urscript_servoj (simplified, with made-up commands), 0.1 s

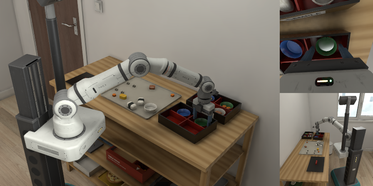R joints -33 57 60 0 62 -34, 652 380 47, 0 0 -100, 92 -40 1, 82. Torso joints 516. Base. Camera 911 -1049 1073, -34 78 -52, 92 40 0
servoj([-0.5717, 1.0034, 1.0504, -0.0059, 1.0857, -0.5900])
rq_move(65)
set_torso([0.516])
set_base([0.000, 0.000, 0.0000])

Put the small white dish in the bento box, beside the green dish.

servoj([-0.5773, 0.9513, 1.0632, -0.0059, 1.1244, -0.5847])
set_base([0.000, 0.000, -0.0005])
